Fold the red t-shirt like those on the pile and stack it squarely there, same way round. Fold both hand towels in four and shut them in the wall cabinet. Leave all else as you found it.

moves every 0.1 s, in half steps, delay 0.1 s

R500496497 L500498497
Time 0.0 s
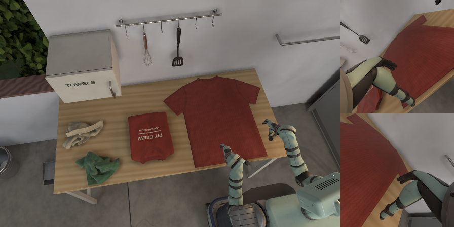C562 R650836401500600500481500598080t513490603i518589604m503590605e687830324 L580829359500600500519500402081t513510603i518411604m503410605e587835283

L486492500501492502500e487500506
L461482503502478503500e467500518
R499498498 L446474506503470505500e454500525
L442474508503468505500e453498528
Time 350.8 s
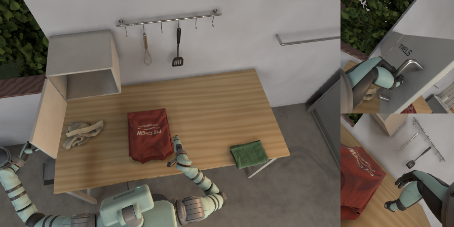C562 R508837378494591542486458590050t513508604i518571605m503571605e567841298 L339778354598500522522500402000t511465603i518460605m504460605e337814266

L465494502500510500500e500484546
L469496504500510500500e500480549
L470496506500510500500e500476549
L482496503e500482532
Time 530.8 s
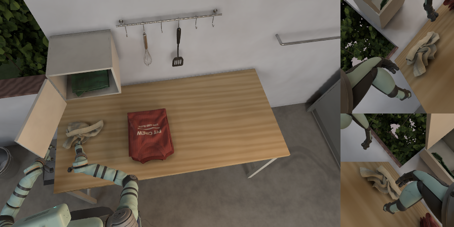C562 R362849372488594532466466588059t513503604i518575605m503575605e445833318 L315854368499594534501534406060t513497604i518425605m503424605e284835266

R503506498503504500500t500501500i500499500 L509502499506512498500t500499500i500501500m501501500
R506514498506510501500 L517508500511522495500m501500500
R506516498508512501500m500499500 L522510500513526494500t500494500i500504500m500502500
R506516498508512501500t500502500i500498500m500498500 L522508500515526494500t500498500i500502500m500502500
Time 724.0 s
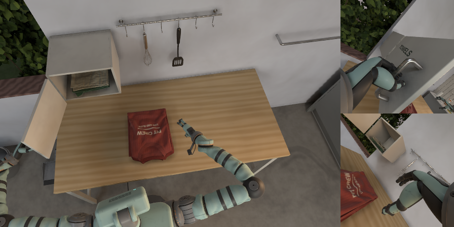C562 R517801386472587541451450572070t512498604i518580605m503581605e590759300 L334777354598500518518501402011t513472604i518449605m504448605e328768261

L559496493500484500500
L558496496500484500500
L558496499500484500500
L556498500500484500500
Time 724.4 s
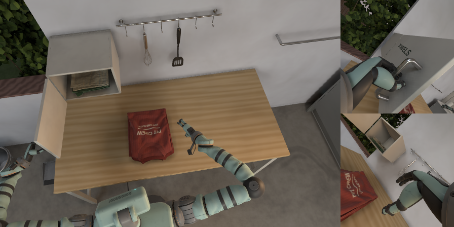C562 R517801387472587541451450572070t512498604i518580605m503581605e590759300 L348777354595500532532500405012t513473604i518448605m504448605e333751254

L556496503500484500500
L557496504500484500500
L556496507500484500500
L556496510500482500500
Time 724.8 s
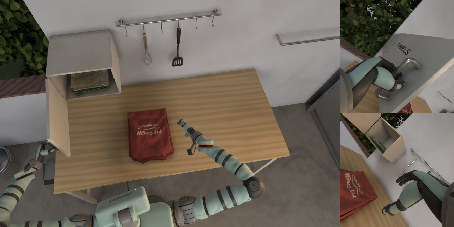C562 R517801387472587541451450572070t512498604i518580605m503581605e590759300 L360777356590500544544500410012t513473604i518448605m504448605e336746252

L555496513500482500500
L554496514500484500500
L555496516500484500500
L553498517500484500500
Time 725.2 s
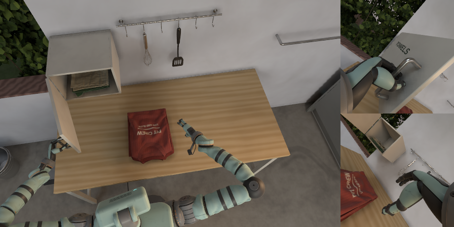C562 R517801387472587541451450572070t512498604i518580605m503581605e590759300 L371777359584500554554501416012t513473604i518448605m504448605e335747252

L551498521500484500500
L550496523502482499500
L547496526502482499500
L545498527500482500500e478574556
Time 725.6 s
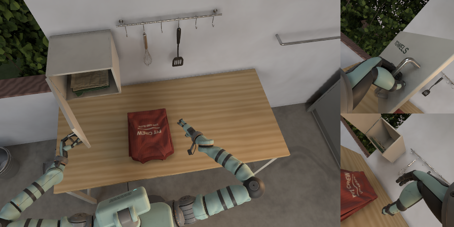C562 R517801387472587541451450572070t512498604i518580605m503581605e590759300 L382777364577499564564501423012t513473604i518448605m504448605e331757257

L547500528498482501500
L548500530498482501500
L546500534498482501500
L544498535500484503500
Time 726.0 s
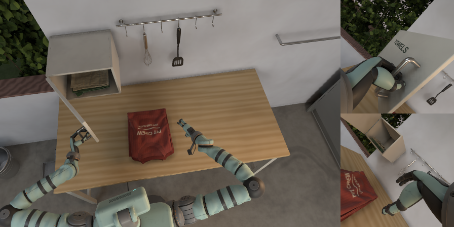C562 R517801387472587541451450572070t512498604i518580605m503581605e590759300 L392777372568499573573500432012t513473604i518448605m504448605e328772271

L542498536501484502500
L539498539500482500500
L537496540500482500500
L536496538500484500500
